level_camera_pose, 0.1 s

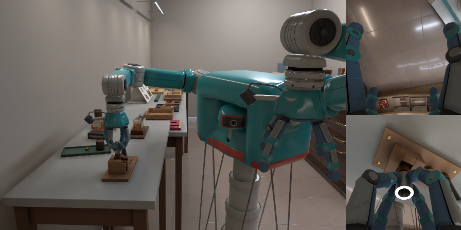R -191 338 903, -1 100 1, 35 0 94, 15, tips 0 -13 121, 14 0 121, 0 15 121, -14 0 121. L 217 195 464, 0 100 0, -46 0 89, 126, tips 0 73 123, 73 0 123, 0 -73 123, -73 0 123. Base. Camera 441, 0 24 97, 100 0 0
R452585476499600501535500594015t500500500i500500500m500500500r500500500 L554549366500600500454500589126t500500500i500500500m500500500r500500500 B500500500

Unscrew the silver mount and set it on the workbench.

R452584476499600501524500597000t500533469i457500449m500456449r543500450
